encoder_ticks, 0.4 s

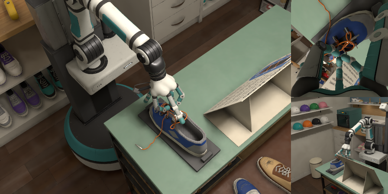R joints -3 0 105 -1 51 -87, 600 24 112, 39 0 -92, 0 100 0, 9, tips 0 -12 132, 113 -36 129, 7 10 133, -8 10 133, -108 -35 134. Torso joints 453. Base. Camera 1087 -420 1114, -48 33 -81, 66 75 -8
2015,2050,3245,2035,2633,1064,9,0,-12,132,113,-36,129,7,10,133,-8,10,133,-108,-35,134,453,0,0,2048

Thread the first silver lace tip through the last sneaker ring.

2016,2053,3246,2035,2630,1063,10,0,-13,132,113,-36,130,7,10,133,-8,10,133,-112,-36,130,453,0,0,2048
